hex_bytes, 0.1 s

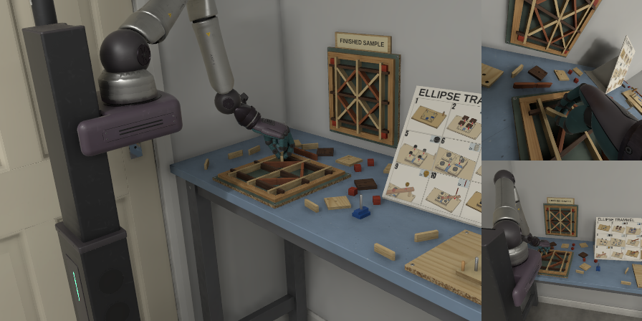R 76 584 1597, 17 98 12, 98 -15 -13, 3, tips 14 38 124, 23 56 125, 6 56 125, -10 42 56, -22 41 51. Base. Camera 1508, -3 35 94, 100 8 0

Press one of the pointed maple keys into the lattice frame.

7EE7FB80F7F985B812FFF800800800800800800800800800800800800800800800800800800
